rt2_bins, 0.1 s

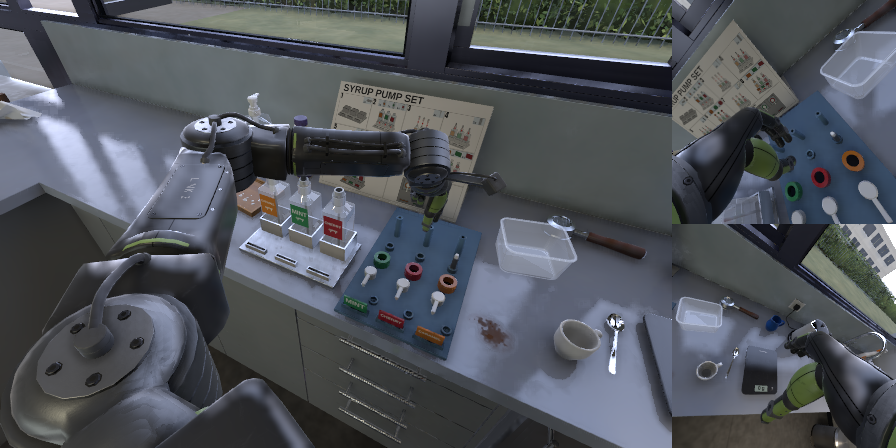R 585 -107 372, 0 0 -100, 100 0 0, 96, tips 15 -12 123, 21 106 124, 4 106 125, -13 107 122, -28 104 102. L 570 323 139, -1 1 -100, -94 -35 1, 20, tips 15 -29 124, 24 -65 125, 6 -65 125, -10 -40 66, -22 -39 59. Base. Head 48 41. Camera 81 65 580, 50 56 -66, 74 -67 0

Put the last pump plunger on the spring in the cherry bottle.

0 128 128 128 128 128 128 0 128 128 128 128 128 128 128 128 128 128 128 128 128 128 128 135 115 121 128 128 128 201 128 128 128 128 128 128 128 128 128 128 128 128 128 128 128 128 128 128 128 128
